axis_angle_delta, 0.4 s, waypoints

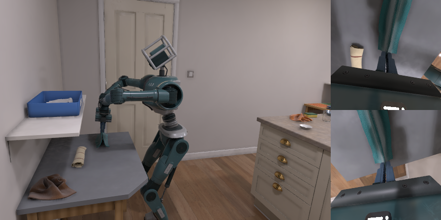R 426 -275 874, 12 1 -99, 99 -8 12, 4. L 436 -81 876, 11 -1 -99, -99 7 -11, 4. Base. Camera 522 1512 1426, -32 -92 -24, -95 32 4

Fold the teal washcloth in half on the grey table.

right position: 0.4 5.4 3.6; rotation: -0.08 -0.99 0.10 9.6; gripper: 0.4
left position: 0.3 5.4 3.6; rotation: -0.04 -0.99 0.14 9.8; gripper: 0.4
base: 0.0 0.0 0.0
